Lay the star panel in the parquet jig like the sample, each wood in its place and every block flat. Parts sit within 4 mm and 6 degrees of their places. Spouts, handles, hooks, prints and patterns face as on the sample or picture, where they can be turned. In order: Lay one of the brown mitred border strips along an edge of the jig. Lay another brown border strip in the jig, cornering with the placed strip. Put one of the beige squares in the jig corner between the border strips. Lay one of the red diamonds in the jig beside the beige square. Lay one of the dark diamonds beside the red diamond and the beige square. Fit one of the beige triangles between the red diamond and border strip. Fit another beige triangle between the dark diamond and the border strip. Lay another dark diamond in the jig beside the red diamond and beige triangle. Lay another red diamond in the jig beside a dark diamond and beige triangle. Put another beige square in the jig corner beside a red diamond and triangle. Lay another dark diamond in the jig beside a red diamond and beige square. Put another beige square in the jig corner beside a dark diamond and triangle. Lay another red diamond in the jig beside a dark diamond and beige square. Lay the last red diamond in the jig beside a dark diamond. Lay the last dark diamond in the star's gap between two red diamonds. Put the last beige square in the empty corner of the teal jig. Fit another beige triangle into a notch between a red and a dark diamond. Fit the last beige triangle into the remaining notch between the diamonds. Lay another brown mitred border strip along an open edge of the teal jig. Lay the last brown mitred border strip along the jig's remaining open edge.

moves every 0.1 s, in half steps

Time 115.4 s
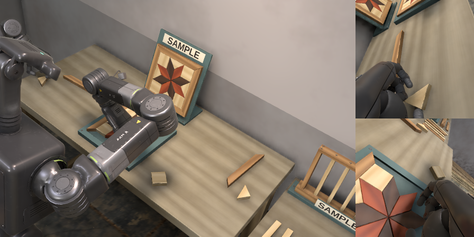C542 R478754512504600505577500436030t515515609i516578610m506543568r490542561l478540554e505691470 L388758590500600500403500523025t516481606i516425608m506457574r491460566l479461559e311714545

R525480467500516500500m500500506r500497504l501499505
R541486448499526502500t500499500i500501500m500501504r500498504
R550490435499532502500m500501503r500499504l500500503
R553494427499536502500r500500502
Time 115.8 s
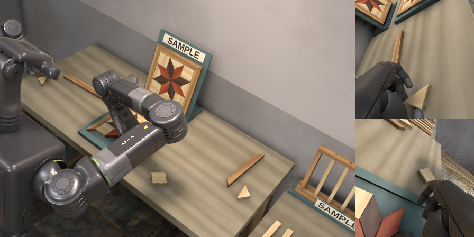C542 R486752502504600504564500423033t515513609i515580610m506544574r490540565l479539558e512690463 L388758590500600500403500523025t516481606i516425608m506457574r491460566l479461559e311714545

R556496424499538502500r500501502l500500502
R559498424500538500500
R560498422500540500500
R557500423499538502500
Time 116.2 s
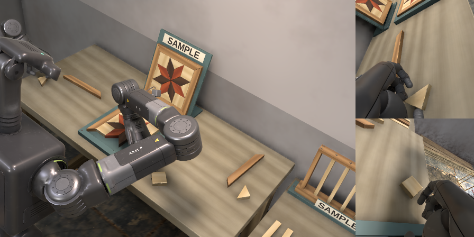C542 R497752487504600503542501409033t515513609i515580610m506544574r490541566l478539560e522691448 L388758590500600500403500523025t516481606i516425608m506457574r491460566l479461559e311714545

R556502424499538502500
R553506427499536502500
R551512433499534502500
R541522445499526502500
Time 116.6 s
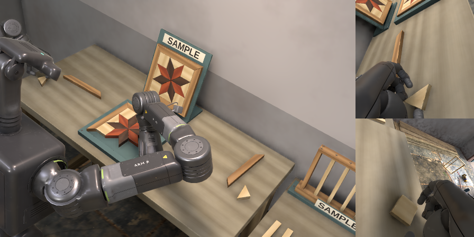C542 R507754474503600501519501402033t515513609i515580610m506544574r490541566l478539560e528693432 L388758590500600500403500523025t516481606i516425608m506457574r491460566l479461559e311714545

R531528460500520500500
R515520479
R505506491498504499500
R500498497
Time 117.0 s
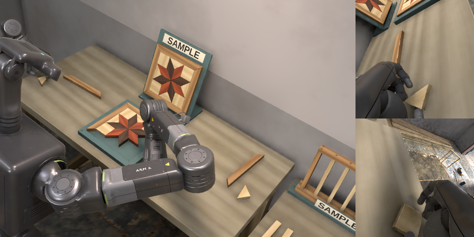C542 R510757470504600500512500401033t515513609i515580610m506544574r490541566l478539560e530696426 L388758590500600500403500523025t516481606i516425608m506457574r491460566l479461559e311715545

hold
hold
R501512498
R501528498
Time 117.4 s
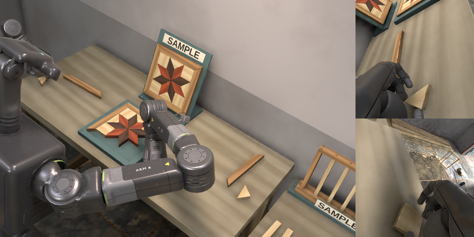C542 R510759470504600500513500401033t515513609i515580610m506544574r490541566l478539560e530696426 L388758590500600500403500523025t516481606i516425608m506457574r491460566l479461559e311714545

R500530497
R500518497
R500508497
hold
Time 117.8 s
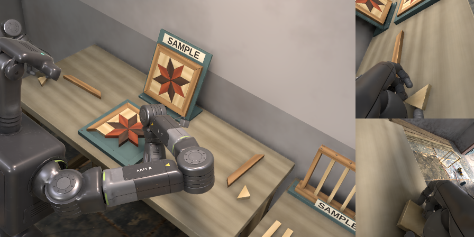C542 R510762470504600500513500401033t515513609i515580610m506544574r490541566l478539560e530698427 L388758590500600500403500523025t516481606i516425608m506457574r491460566l479461559e311715545

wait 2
Rt501504497i501496497
Rt501505497i501495497
Rt501505498
Rt500502500i500499500
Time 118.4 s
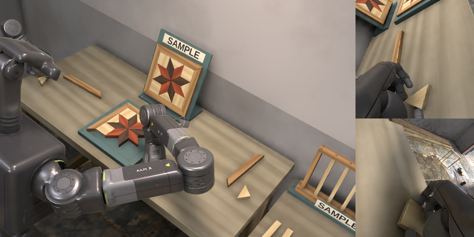C542 R510762470504600500513500401028t516517607i516577608m506544574r490541566l478539560e530698427 L388758590500600500403500523025t516481606i516425608m506457574r491460566l479461559e311714545

Rt500503499i501496499m500500499r500500499l501500499
Rt500506499i501493498m500500497r500500497l501500497
Rt500508498i501492497
Rm500500497r500500497l501500497
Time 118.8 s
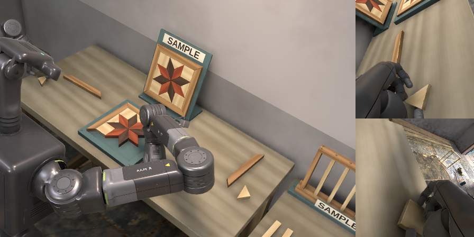C542 R510762470504600500513500401027t516518607i516576607m506544572r490540564l479539557e530698427 L388758590500600500403500523025t516481606i516425608m506457574r491460566l479461559e311714545

R500490497t500508498i501492498m500500497r500500497l501500497
R500470497m500500497r500500497
R497450500502498501500m500500497r500500497l500500498
R489444509502492501500m500500497r500500497l500500498
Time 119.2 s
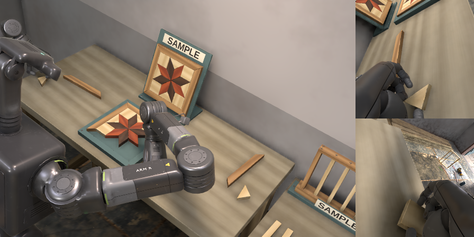C542 R510758470504600501513500401026t516519607i516576607m506544568r490540560l479539554e530696426 L388758590500600500403500523025t516481606i516425608m506457574r491460566l479461559e311714545

R479450522500484500500
R468464535500474500500m500500497r500501498l500501498
R460478545500468500500
R455490551500464500500
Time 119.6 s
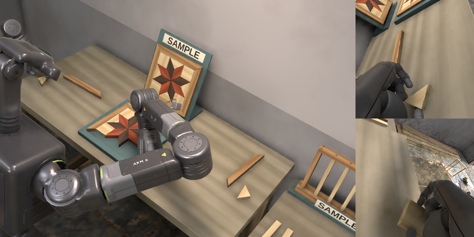C542 R504750477503600501528500404026t516519607i516576607m506544564r491541558l479540552e527690433 L388758590500600500403500523025t516481606i516425608m506457574r491460566l479461559e311715545

R453494552499462502500t501508498m500501498r499501499l500501499
R452496551499462502500
R452498551500462503500 L500496497
R451500553502464501500r500501499
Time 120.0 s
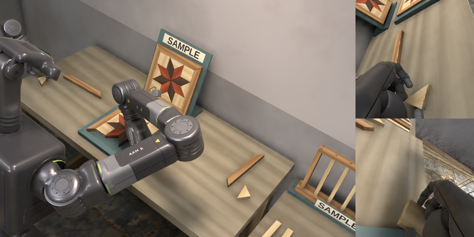C542 R495750487502600501551500414027t517519607i516576607m506545562r490542557l478541551e521688447 L388758590500600500403500523025t516481606i516425608m506457574r491460566l479461559e311714545

R452502554502464501500
R455504551500464500500
R457508545500466500500
R465512536500474500500
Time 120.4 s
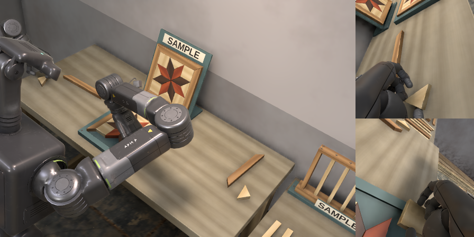C542 R486751498502600501570499429027t517519607i516576607m506545562r490542556l478541551e515689458 L387758590500600500403500523025t516481606i516425608m506457574r491460566l479461559e310714545

R475516526502480501500
hold
hold
R500498497
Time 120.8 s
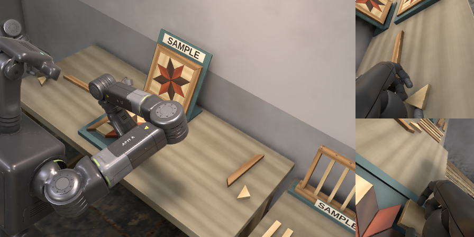C542 R483753502501600501577500436027t517519607i516576607m506545562r490542556l478541551e512690462 L388758590500600500403500523025t516481606i516425608m506457574r491460566l479461559e311714545

hold
hold
R500504497 L501506498502498501500
R498510499 L501518498502496501500
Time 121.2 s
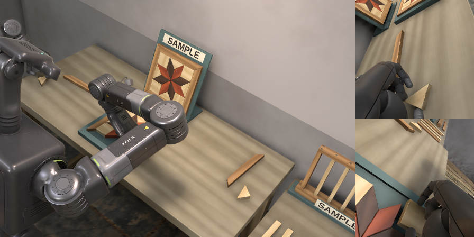C542 R483753502501600501576500435027t517519607i516576607m506545562r490542556l478541551e512690462 L388758591500600500403500522025t516481606i516425608m506457574r491460566l479461559e310714545

R498514499500498500500 L501522498
R498516499 L500514497
R500514500 L500506497
R502512501
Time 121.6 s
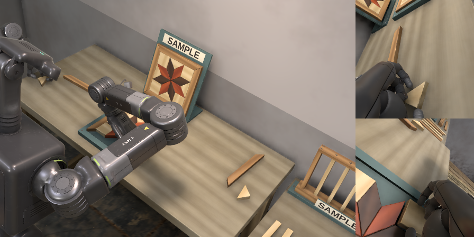C542 R482757502501600501577500436027t517519607i516576607m506545562r490542556l478541551e512692463 L388762591500600500402500521025t516481606i516425608m506457574r491460566l479461559e310715545

R500506503
R500504503
hold
hold
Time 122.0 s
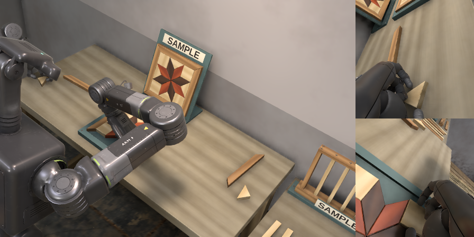C542 R482758503501600501577500436027t517519607i516576607m506545562r490542556l478541551e512693463 L388762591500600500402500521025t516481606i516425608m506457574r491460566l479461559e310715545

hold
Rt500505499i501494499 Lt500497500i500504500
Rt500501500i500499500 Lt501491500i501509500
R501496498t500499500i500501500 L503496497t500495501i500501500
R501492498t499498501i500502500 Lt500498499i500502499m500500498r500500499l500500499
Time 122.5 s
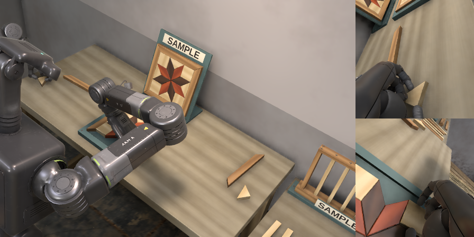C542 R482758503501600501577500436028t516518607i516577608m506545562r490542556l478541551e512693463 L388762591500600500402500521017t517475607i517430608m506457574r491460566l479461559e310715545

R500488500t499498501 Lt501496498i501504498m500500497r500500497l500500497
R500482497t500497501i500502501m500499504r500500503l500500502 Lt501494497i501508497m500500497l501500497
R505476494m500499506r500499504l500499503 Lt501494498m500500497r499500497
R523474485t500499500m500500507r500497504l501497504 Lt500493498i501508498m500500497r499500497l501499498
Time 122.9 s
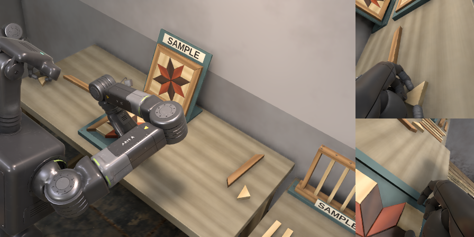C542 R483754503501600501577500436031t516515608i516579609m506544567r490541559l478540554e512691463 L388762591500600500402500521016t517475606i517431607m507457570r490460562l479461556e310715545

R545480478500498500500m500500506r500499505l501498505 Lt500492498m500500497l500500498
R569486467m500500505r500500504l500500503 Lm500500497r500500497l500500498
R587490458500496500500m500500504r500501503l500500503 L500492497m500500497l500500498
R595494455500496500500m500500502r500500502 L500470497m500500497r500499497l500499498
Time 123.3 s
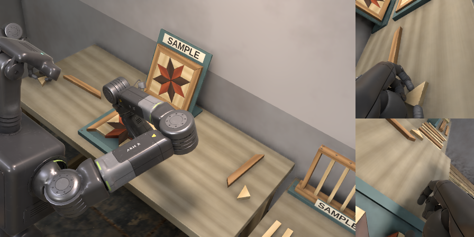C542 R497752497501600502578500438031t516515608i516579609m506544574r490541564l478539558e519690452 L388761591500600500402500521016t517475607i517432608m507457566r490460559l479460553e310715545

R600496453500496500500r500500502l500500502 L505450494
R600498453500496500500 L520442483500502500500m500499497r500499498l500499498
R600498453498496499500 L540452468500506500500
R600498453498496499500 L561466452500508500500
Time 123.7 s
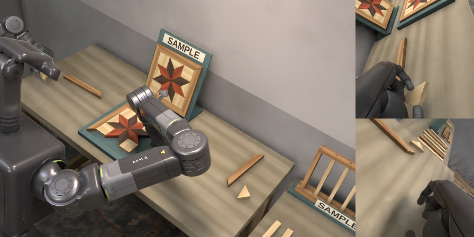C542 R516752488500600501580500440031t516515608i516579609m506544574r490541566l478539559e527691435 L393752587500600500403500523017t517475607i517432608m507456563r490459557l478459551e312715546

R600498453500496500500r500499500l501500500 L577478442500510500500m500499499r500499499l500499499
R600498453500496500500 L588488433500512500500
R595498455500496500500 L593492429500512500500
R591498456500496500500 L593494429500512500500
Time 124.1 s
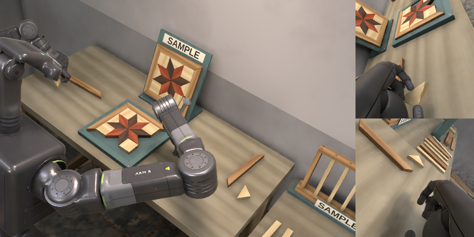C542 R535752479499600501582501442031t516515608i516579609m506544574r490540566l479539559e530693419 L410750574500600500405500531017t517475607i517432608m507455563r490458556l478458551e319719551

R587498458501496498500 L593496429500512500500
R586498460501496498500 L593498429500512500500
R583498460 L590498430500512500500
R582498462498496499500 L592498428498512499500
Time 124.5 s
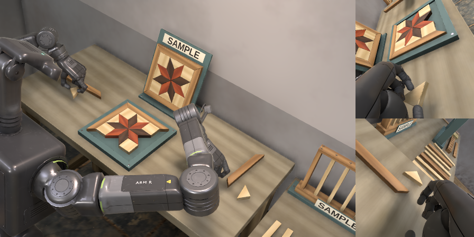C542 R553752471500600501583501444031t516515608i516579609m506544574r490540566l479539559e531695408 L428750560499600500408499539017t517475607i517432608m507455563r490458556l478458551e333724558

R579498462 L592498428500512497500
R579500462 L592498431501512498500
R579502462501498498500 L591498432501512498500
R579506462501496498500 L592498431500512500500
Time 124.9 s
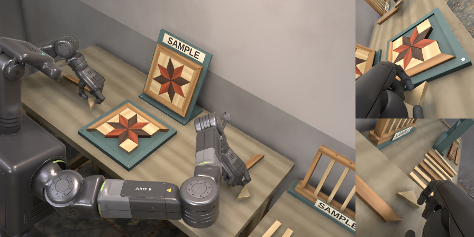C542 R569753464500600500584500446031t516515608i516579609m506544574r490540566l479539559e531697401 L447750547500600500411500546017t517475607i517432608m507455563r490458556l478458551e352728563

R578514463500496500500 L590498430500512500500
R567526467500496500500 L590498430500512500500
R549530476 L589498431500512497500
R524520487 L592498431500512497500
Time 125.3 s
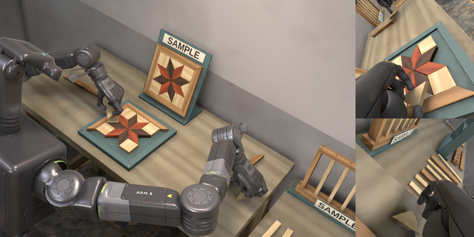C542 R581758458499600500585501448031t516515608i516579609m506544574r490540566l479539559e530700398 L465750533500600500415500553017t517475607i517432608m507455563r490458556l478458551e373730563

L589498431501512498500
L588498433500512500500
L584502434500512500500
R497496500 L582504436500512497500
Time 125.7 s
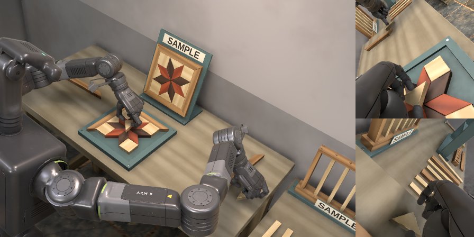C542 R581758458500600500585501448031t516515608i516579609m506544574r490540566l479539559e530700397 L483750520499600500420499560017t517475607i517432608m507455563r490458556l478458551e394729558

L574508442500510497500
L560512454500508497500
L544516466
L520510483500502500500
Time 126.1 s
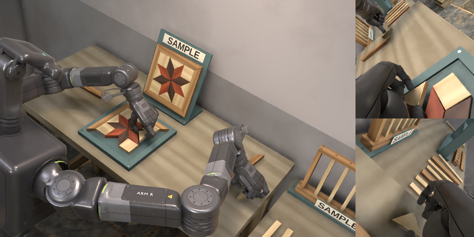C542 R581758458500600500585501448031t516515608i516579609m506544574r490540566l479539559e530700397 L494753511500600500423500564017t517475607i517432608m507455563r490458556l478458551e407730551

hold
L497498500
hold
R497498500t500501499i500499499
R497506500t501503499i500499500 L496502502498502499500
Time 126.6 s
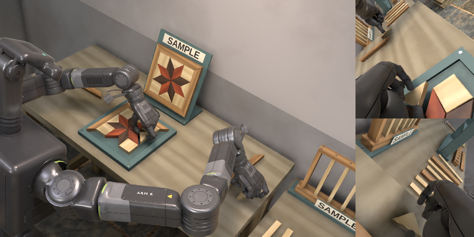C542 R581758458500600501585501448030t516516607i516578608m506544574r490540566l479539559e530700397 L494753511499600500423499564017t517475607i517432608m507455563r490458556l478458551e408730551

R496518502t500503500i500497500 L493508505497502500500
R497522500t500502499i500497499 L493514505496502502500
R497514500t500502499i500499499 L496514502
R497504500t500500499i500499499 L494512500
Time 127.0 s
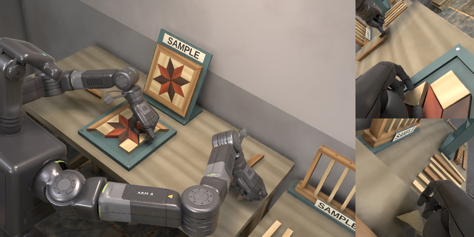C542 R581762458500600500585501448026t516519606i516576607m506544574r490540566l479539559e531701398 L494756512498600498424500565017t517475607i517432608m507455563r490458556l478458551e407732551

Rt500501500i500498500 L493510502
Rt500504499i501495499m500500498r500501498l500500498 L492508504
Rt500507499i501492498m500500497r500500497l500500497 L492504504
Rt500499500i500501500m500500501r500500501l500500501
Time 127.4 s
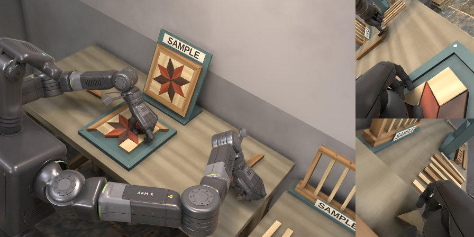C542 R581762458500600500585501448018t516523606i517569606m506544572r490540564l479539557e531701398 L493758512499600498424500565017t517475607i517432608m507455563r490458556l478458551e406733551

Rl500500502
Rt500496501
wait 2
Rt500503500i500497501 Lt500495498i501505498r500499500
R498496499t501509500i501491501 Lt500499500i500501500r500499500
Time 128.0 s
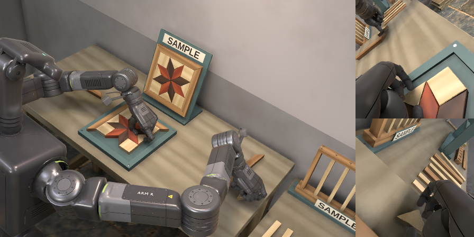C542 R581762458500600500585501448024t516520607i517574607m506544574r490540566l479539560e531701398 L493758512499600498424500565017t517475607i517432608m507455563r490458556l478458551e406733551

Rt501503500i500499500 L497496500t500501500i500499500r500501500
Rt500498500i500499500 L497492500t500502500i500498500r500501500
Rt500498499i500498499 L497488500t500503500i500497500
Rt500502499i501493499m500500498r500500498l500500499 L497480500i500497500m500501505r500501504l501502504
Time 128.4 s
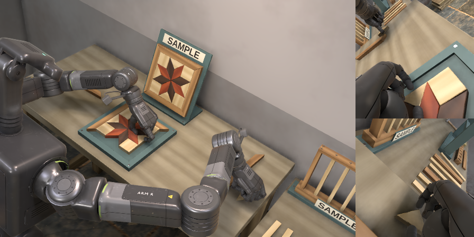C542 R581762458500600500585501448020t517522607i517569608m506544574r490540566l479539560e531701398 L493757513499600498424500565020t517477607i517430608m507455563r490458556l478458551e406733551

R497496500498500499500t500499500i500499500m500499500r500500499l501500500 L496474502500498500500m500502507l500501503
Rt500501500i500500501m500500501r500500501 L488474511500492500500m500502507r500501507l501502505
R497498500t500503499i500497499m500500501r499500500 L479478522500486500500m500500506l500501503
Rt501507499i501494498m500500497r500500497l500500498 L468486535500478500500m500500505r500501503
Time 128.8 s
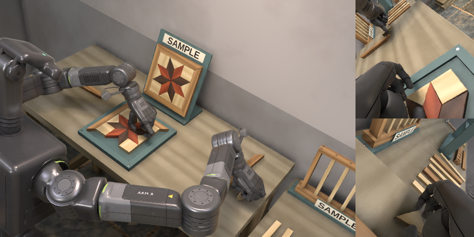C542 R581762458500600500585500448017t517523606i517567608m506543574r490540566l479539560e531701398 L491753515499600498421500561021t517478607i517428608m507457571r490460563l479460556e404731553

R496490499t501508498i502492497 L461490543500472500500r500500502l500500502
R497470497m500500497r500500497l501500497 L455494551500468500500r500500502
R493450502500498500500t500508497i501491496m500500497r500500497l501500497 L453496552500466500500
R479444509501494498500m500500497 L451496553500466500500l500500502
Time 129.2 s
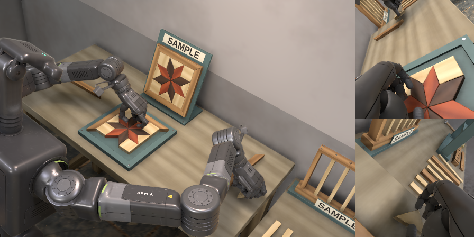C542 R581758458500600500585500448017t517524607i518568608m506543570r490540562l479539556e530700398 L483752524499600498410500544021t517479607i517428608m507457574r490460565l478461558e393731558

R460452516500486500500m500500497r500500497l500500498 L451498553500464500500
R443464525500480500500m500500497r500501497l500500498 L451498555500464500500
R425476534500474500500 L450498557500464500500l501500501
R410486539500468500500m500500497r500501498l500501498 L448498558500462500500
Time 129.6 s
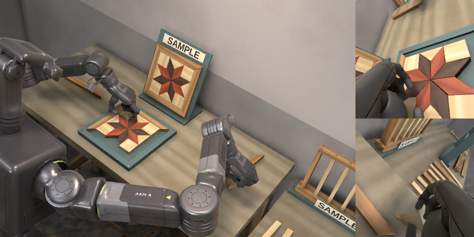C542 R571750463500600500591500459017t517524607i517568608m506543566r490541558l479539553e530698396 L474752535500600497402500521021t517479607i517428608m507457574r490460566l478461559e381732561

R400492544500464500500 L448498558500462500500
R393496546500462500500 L447498560500460500500
R391498549500460500500m500501498r499501499l500501499 L447498560500460500500
R388498550499460502500 L447498560499460502500
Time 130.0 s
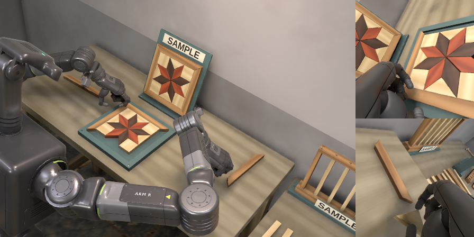C542 R551750472501600500599499483017t517524607i517568608m506544564r490541557l478541552e530698397 L464752547501600497400501494021t517479607i517428608m507457574r490460566l479461560e368732563

R387498551500460503500 L447498560499462502500
R387498551500460503500r500502499l500501499 L446498562500462500500
R388498550502460501500 L447498560500460500500
R388496550500460500500 L447498560500460500500
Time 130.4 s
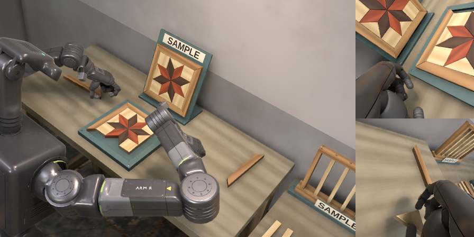C542 R529750482500600500599500511017t517524607i517568608m506545563r490543556l478542551e531696405 L454752559501600497405500468021t517479607i517428608m507457574r490460566l479461560e357731563

R389498548500460500500 L447498560500462500500
R389498548500460500500 L446498559502462501500
R389498548502460501500 L447498560502460501500
R391498549502460501500 L448498558500460500500
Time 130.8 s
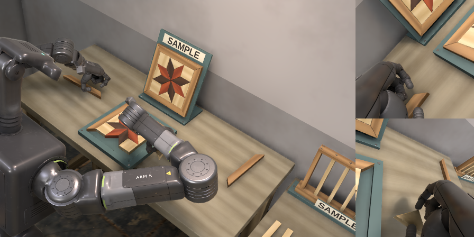C542 R508750492501600500593499537017t517524607i517568608m506544563r490543556l478542551e530694419 L444752571502600497417500444021t517479607i517428608m507457574r490460566l479461560e348729562

R389498548499460502500 L450502557500462500500
R388500550499460502500 L451506555500462500500
R389500548500460500500 L455514551500466500500
R396504546502462501500 L462526542500472500500
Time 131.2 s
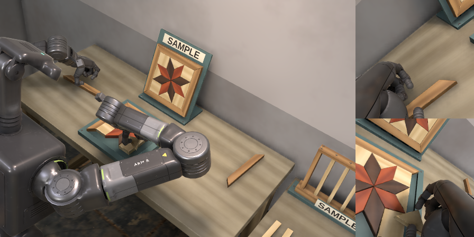C542 R486750502501600500580500561017t517524607i517568608m506545563r490543556l478542551e526692437 L434753582503600497434500425021t517479607i517428608m507457574r490460566l479461560e341729560

R406506541502464501500 L474532528502480501500
R423514532502472501500 L487520513
R445516522500480500500 L496506502
R471512510500490500500
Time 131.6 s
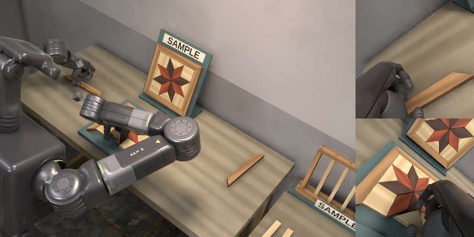C542 R470753509501600500566500575017t517524607i517568608m506544563r490543556l478542551e521693450 L431758586503600498441500419021t517479607i517428608m507457574r490460566l479461560e339730559

hold
hold
R503498497502500501500
R501498498 L501496498e497486503
